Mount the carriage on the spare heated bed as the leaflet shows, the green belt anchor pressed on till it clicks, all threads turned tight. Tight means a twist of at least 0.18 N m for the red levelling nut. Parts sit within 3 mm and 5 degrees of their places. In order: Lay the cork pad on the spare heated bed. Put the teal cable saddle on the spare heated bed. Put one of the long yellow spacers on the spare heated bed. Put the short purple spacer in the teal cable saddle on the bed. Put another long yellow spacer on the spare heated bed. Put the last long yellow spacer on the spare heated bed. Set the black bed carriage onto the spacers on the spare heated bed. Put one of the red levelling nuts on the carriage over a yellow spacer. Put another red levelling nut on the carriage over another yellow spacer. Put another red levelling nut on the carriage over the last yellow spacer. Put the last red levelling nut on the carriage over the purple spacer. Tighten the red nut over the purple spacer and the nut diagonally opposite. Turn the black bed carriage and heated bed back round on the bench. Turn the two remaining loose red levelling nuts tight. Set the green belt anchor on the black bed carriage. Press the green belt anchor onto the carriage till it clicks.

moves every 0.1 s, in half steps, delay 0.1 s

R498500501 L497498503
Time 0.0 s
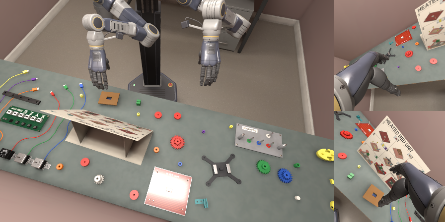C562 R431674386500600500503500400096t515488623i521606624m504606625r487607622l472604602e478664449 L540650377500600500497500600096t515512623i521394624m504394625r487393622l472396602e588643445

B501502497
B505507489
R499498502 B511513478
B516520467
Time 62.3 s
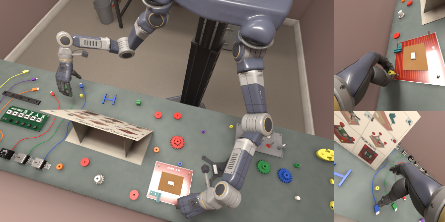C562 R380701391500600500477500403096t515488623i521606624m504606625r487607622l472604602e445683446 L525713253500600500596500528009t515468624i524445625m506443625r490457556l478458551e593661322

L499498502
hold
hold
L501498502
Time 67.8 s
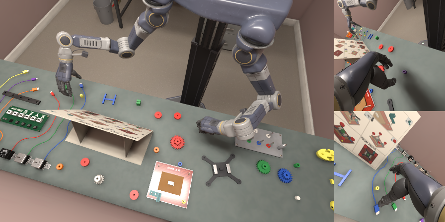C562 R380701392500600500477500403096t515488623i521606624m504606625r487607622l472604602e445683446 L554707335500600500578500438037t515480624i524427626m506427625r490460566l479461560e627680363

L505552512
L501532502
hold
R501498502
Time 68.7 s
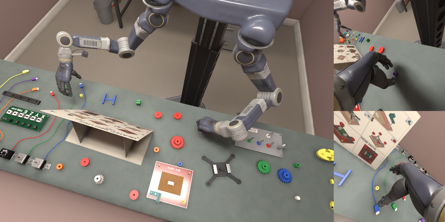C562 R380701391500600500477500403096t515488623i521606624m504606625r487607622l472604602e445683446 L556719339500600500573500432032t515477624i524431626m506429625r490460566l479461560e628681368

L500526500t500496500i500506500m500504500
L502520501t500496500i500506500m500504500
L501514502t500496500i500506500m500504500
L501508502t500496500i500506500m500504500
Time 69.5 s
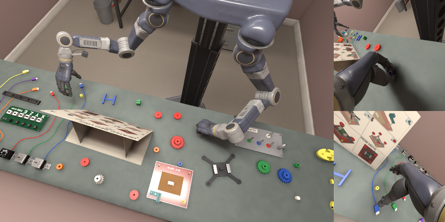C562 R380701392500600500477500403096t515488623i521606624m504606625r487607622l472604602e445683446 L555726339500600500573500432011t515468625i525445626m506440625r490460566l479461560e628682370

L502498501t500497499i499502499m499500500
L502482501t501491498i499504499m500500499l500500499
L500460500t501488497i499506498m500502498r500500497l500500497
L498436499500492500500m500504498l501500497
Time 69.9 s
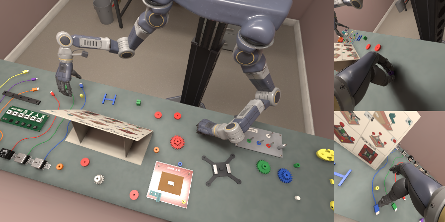C562 R380701391500600500477500403096t515488623i521606624m504606625r487607622l472604602e445683446 L555724339500600500573500432009t515468625i524445626m506442625r490460566l479461559e628682369

L495418495500482500500r500500497
L478422475500474500500r500500497l501499498
L458438451502468501500t502489497i498506498m500505498l501500498
L442464432502464501500t502488497i498507498r500500497l500500498e472486430
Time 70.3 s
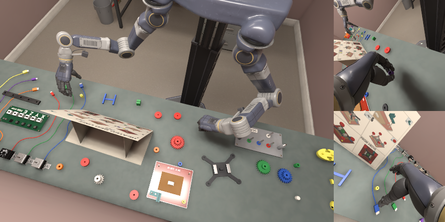C562 R380701392500600500477500403096t515488623i521606624m504606625r487607622l472604602e445683446 L553709337500600499581500441008t514467624i524446626m506442625r490460562l479460556e628680365

L433486421500464500500r500500497l500500498e467486431
L429498420500464500500l500500498e461488437
L431500421498464499500r500499498l500499498e458488443
L431500421498464501500e457486445
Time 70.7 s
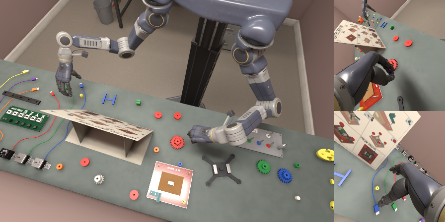C562 R380701391500600500477500403096t515488623i521606624m504606625r487607622l472604602e445683446 L538704320500600501594500465007t515466625i524446626m506442625r490460559l479460553e620677349

L431500421498462501500e455484446
L431502419498462501500r499499499l500499499e452482449
L431502419498464501500
L431500419498464501500
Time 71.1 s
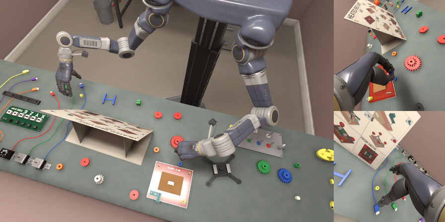C562 R380701391500600500477500403096t515488623i521606624m504606625r487607622l472604602e445683446 L523704302500600501600500492007t515466625i524446626m506442625r490459557l478459552e610674337

L431500419498464499500r500498499
L431502419498464499500e435468457
L431502419498462501500e434466461
L432502417498462501500e427466465
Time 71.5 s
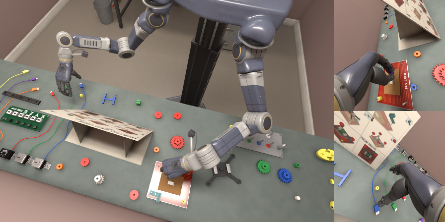C562 R380701391500600500477500403096t515488623i521606624m504606625r487607622l472604602e445683446 L507704284500600501598499519007t515466625i524446626m506442625r490457556l478458551e597668327

L433504419498464501500e421466472
L443514428498466499500
L456530442496470499500
L475542464496482499500
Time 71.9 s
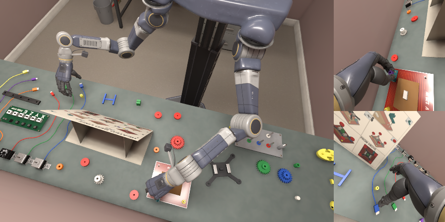C562 R380701391500600500477500403096t515488623i521606624m504606625r487607622l472604602e445683446 L492705267500600502590499544007t515466625i524446626m506442625r490457556l478458551e580660321

L492546483498492499500
L504532495
hold
L506502502498500501500
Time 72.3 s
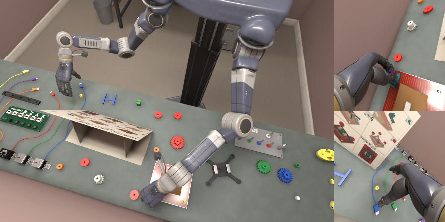C562 R380701392500600500477500403096t515488623i521606624m504606625r487607622l472604602e445683446 L488713262500600501585499552007t515466625i524446626m506442625r490457556l478458551e573661321

L504500501
hold
hold
hold
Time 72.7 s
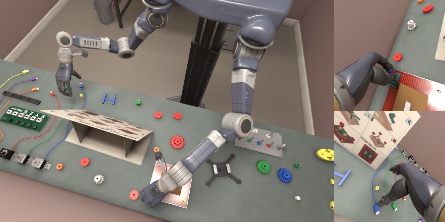C562 R380701392500600500477500403096t515488623i521606624m504606625r487607622l472604602e445683446 L488714262500600500585500552007t515466625i524446626m506442625r490457556l478458551e573661322

L501502502501500502500
L501508502503500505500
L503512503
L503512503
L503516503
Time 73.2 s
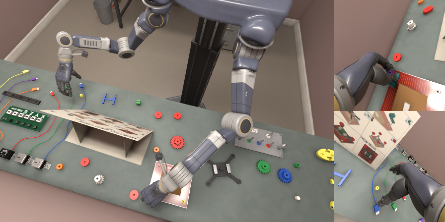C562 R380701392500600500477500403096t515488623i521606624m504606625r487607622l472604602e445683446 L488716262497600501585501552007t515466625i524446626m506442625r490457556l478458551e573662322

L502520501
L502522501
L503522503
L504520501
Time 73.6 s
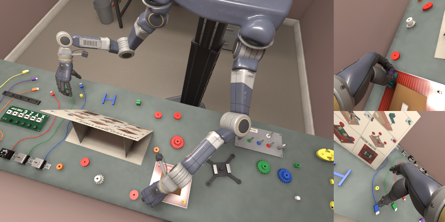C562 R380701392500600500477500403096t515488623i521606624m504606625r487607622l472604602e445683446 L488720263498600501585501552007t515466625i524446626m506442625r490457556l478458551e572664324

L502516501
L501508502
hold
hold
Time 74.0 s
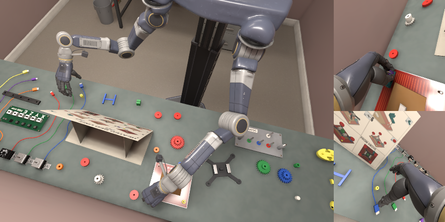C562 R380701392500600500477500403096t515488623i521606624m504606625r487607622l472604602e445683446 L488723263498600501585501552007t515466625i524446626m506442625r490457556l478458551e571665324

Lt501494499i499504499m500503499
Lt499500500i500501500m500501500
Lt500501500i500499500m500498500
Lt500502500i500497500m500497500
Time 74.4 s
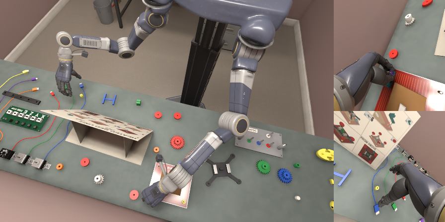C562 R380701392500600500477500403096t515488623i521606624m504606625r487607622l472604602e445683446 L488723263498600501585501552010t514468625i524445626m506441625r490457556l478458551e571665324

Lt501503500i500495500m500496500
Lt501507499i499488499m500492500r500501502l500501501
Lt500511499i499484499m500488500r500503503l500501504
Lt500508499m500491500r500502506l500501503
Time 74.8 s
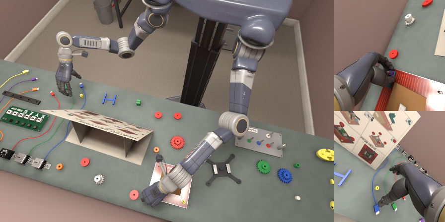C562 R380701392500600500477500403096t515488623i521606624m504606625r487607622l472604602e445683446 L488723263498600501585501552023t515473625i524436626m506434625r490458557l478459552e571665324

Lt500504500i500494500r500501504l501501505
hold
Lr500500502l501501504
Lr500500502l500500502
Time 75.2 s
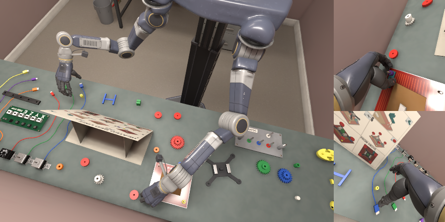C562 R380701392500600500477500403096t515488623i521606624m504606625r487607622l472604602e445683446 L488723263498600501585501552037t515479624i523427626m506427625r490460562l479461558e571665324

L502496501r500500502
Lr500500502l500500501
L503484503r500500502
L503466503
L505444505500504500500e514480485
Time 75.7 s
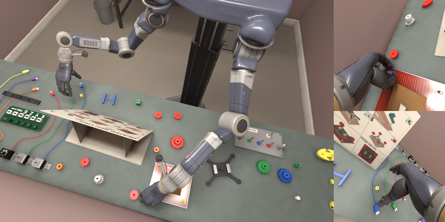C562 R380701391500600500477500403096t515488623i521606624m504606625r487607622l472604602e445683446 L488722263498600501585501552037t515479624i523427626m506427625r490460565l479461560e572664324

L506426514500512500500e519476483
L513426537500522500500e530488490
L521444568500528500500e544506500
L526468592502532501500e551520510
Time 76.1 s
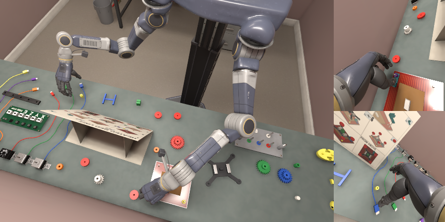C562 R380701391500600500477500403096t515488623i521606624m504606625r487607622l472604602e445684446 L489707268498600501591502542037t515479624i523427626m506427625r490460566l479461560e581662322

L527486603502534501500e549530520
L529498606500534500500e543532524
L529500606500534500500e541530526
L529500606502534499500e535528524
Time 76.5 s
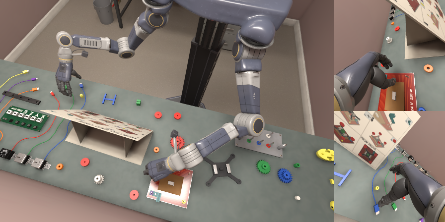C562 R380701392500600500477500403096t515488623i521606624m504606625r487607622l472604602e445683446 L494704288498600501598502521037t515479624i523427626m506427625r490460566l479461560e589667325

L528502607502534499500e530526525
L528502607500534500500e528524526
L529500606500534500500e526522526
L529500606502534499500e520520524
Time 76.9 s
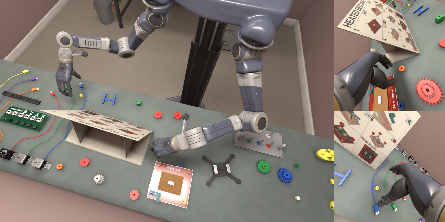C562 R380701391500600500477500403096t515488623i521606624m504606625r487607622l472604602e445683446 L500704311499600501600502495037t515479624i523427626m506427625r490460566l479461560e597673331

L526502607502534499500e518518524
L526502607500532500500e516518525
L529500606500532500500e514516523
L529500606501534498500
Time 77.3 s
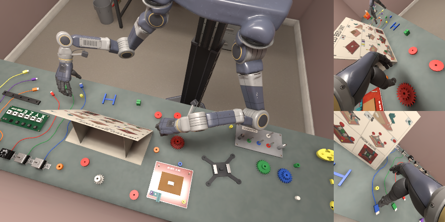C562 R380701392500600500477500403096t515488623i521606624m504606625r487607622l472604602e445683446 L507704337499600501595501468037t515479624i523427626m506427625r490460566l479461560e603679339

L529500606502534499500
L540500596502534501500
L558500583500532500500e532506526
L578500555500532500500e553494525
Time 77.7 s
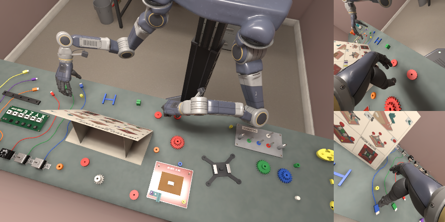C562 R380701392500600500477500403096t515488623i521606624m504606625r487607622l472604602e445683446 L513704357500600501585501447037t515479624i523427626m506427625r490460566l479461560e605681343

L597500517500534500500
L605500488500534500500
L608500476501532498500
L607500472501532498500
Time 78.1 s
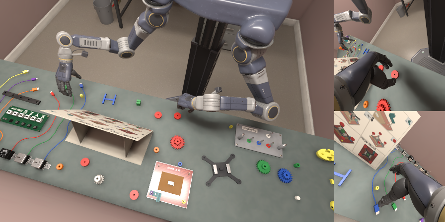C562 R380701392500600500477500403096t515488623i521606624m504606625r487607622l472604602e445683446 L532704363499600500569501427037t515479624i523427626m506427625r490460566l479461560e619678349

L607500472501534498500
L607500472501534498500
L608500470500534500500e566432516
L608500470500534500500e567408506
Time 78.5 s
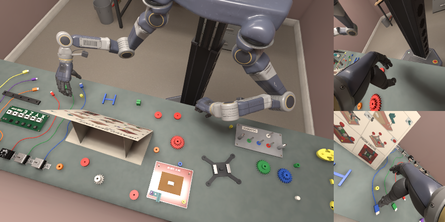C562 R380701391500600500477500403096t515488623i521606624m504606625r487607622l472604602e445683446 L555704357500600500548501412037t515479624i523427626m506427625r490460566l479461560e634670357

L607500472501532498500e562392501
L605504473501532498500e554386500
L603508473498532499500e539384501
L589522477498532499500e521412498
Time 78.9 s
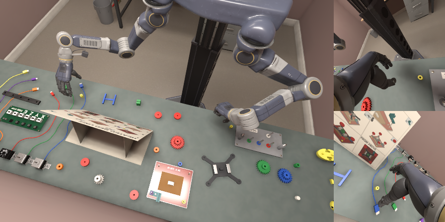C562 R380701391500600500477500403096t515488623i521606624m504606625r487607622l472604602e445683446 L579704351500600501525501403037t515479624i523427626m506427625r490460566l479461560e648647358

L567544483500528500500e505470497
L540554490500520500500e495508495
L517552498500510500500
L504536501498504499500
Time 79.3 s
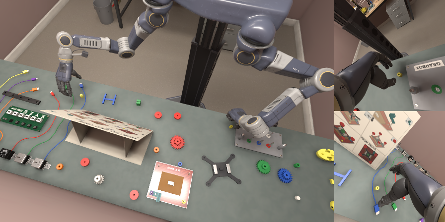C562 R380701391500600500477500403096t515488623i521606624m504606625r487607622l472604602e445683446 L594713347500600500505500400037t515479624i523427626m506427625r490460566l479461560e651638359

L499516502
hold
hold
L501512502t500496500i500505500m500504500
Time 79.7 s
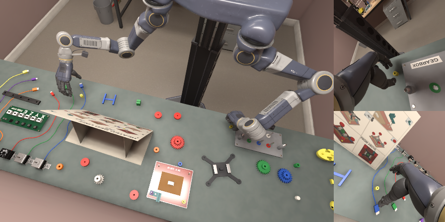C562 R380701391500600500477500403096t515488623i521606624m504606625r487607622l472604602e445683446 L594718347500600500503500400037t515479624i523427626m506427625r490460566l479461560e650640358

L501526502t500495500m500505500
L503530503t500495500i500506500m500505500
L504524501t500496500i500506500m500505500
L501518502t500496500i500506500m500505500
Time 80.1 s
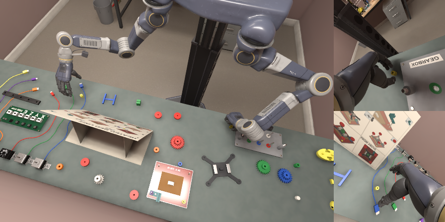C562 R380701391500600500477500403096t515488623i521606624m504606625r487607622l472604602e445683446 L594722347500600500503500400027t515475624i523432626m506432625r490460566l479461560e649642358

L499514502t500496500i500506500m500505500
L500508500t500496500i500506500m500505500
Lt500496500i500506500m500505500
Lt500495500i500506500m500505500
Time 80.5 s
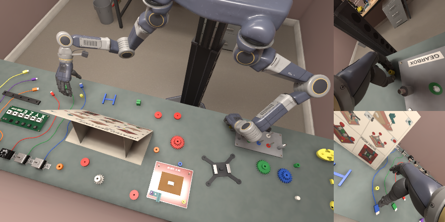C562 R380701391500600500477500403096t515488623i521606624m504606625r487607622l472604602e445683446 L594725347500600500503500400016t515470624i523440626m506438625r490460566l479461560e649644358

Lt500495500i500507500m500505500
Lt500500499i500501499m500506500
L501496502t501495499i499504498m500502499
L501480502t501489497i499504498m499502498r500500498l500500498
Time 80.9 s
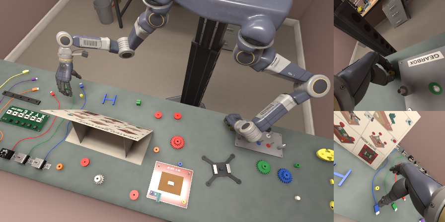C562 R380701391500600500477500403096t515488623i521606624m504606625r487607622l472604602e445683446 L594725347500600500503500400010t515469625i524445627m507443626r490460566l479461560e649644358

L502460501t501486496i499505498m499502497r500500497l501500497
L499436498500494500500t501490497m500503498r500500497e510466503
L491422493500488500500t501492498m500504498r500500497l501499497e510458501
L474426474500482500500t501492498i499506498m500505498r500500497
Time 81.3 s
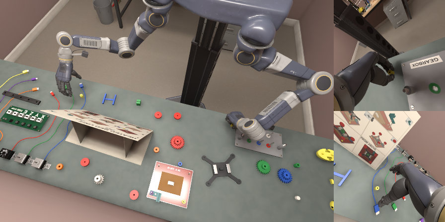C562 R380701391500600500477500403096t515488623i521606624m504606625r487607622l472604602e445683446 L594717347500600500505500400008t515466624i524445626m506442625r490460563l479461557e650640359

L453440454502478501500t501490497m500506498r500500497l500500498
L435466436502476501500t501489497i498506498r500500497l500500498
L427488426500476500500t502488496i498506498l500500498e459514431
L425498425500476500500m499506497r500499498l500499498e453514431
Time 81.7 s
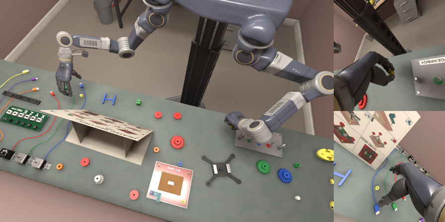C562 R380701391500600500477500403096t515488623i521606624m504606625r487607622l472604602e445683446 L583704335500600500523500403008t515467624i524445626m507443625r490460559l479460554e645638347

L427500428500476500500r500499498l500499498e448510434
L427500428498474501500e448512442
L427500426498474501500e443512445
L427500426500476500500t501489497r499499499l500499499e438508446
